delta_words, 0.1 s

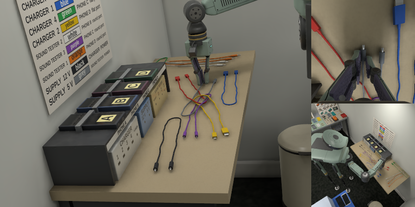R 81 542 1487, 0 100 0, 93 0 -37, 9. Base. Camera 1360, -6 38 92, 99 17 0

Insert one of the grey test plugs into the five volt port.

R up 3 close 9 B500500500
